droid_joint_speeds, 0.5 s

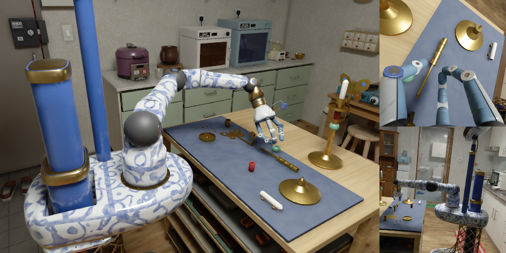R joints 117 -79 97 82 43 67 161, 597 60 881, 14 -61 -78, -98 -18 -3, 22, tips 0 -43 146, 7 3 145, -7 3 145. Torso joints 482. Base. Camera -70 -757 1410, 31 85 -43, 94 -34 2

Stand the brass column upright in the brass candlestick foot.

[0.18, -0.04, 0.23, 0.06, 0.00, -0.29, 0.00, 0.87, 0.000, 0.000, 0.000, 0.000, 0.000, 0.000, 0.000, 0.000, 0.000, 0.000, 0.000, 0.000, 0.000]
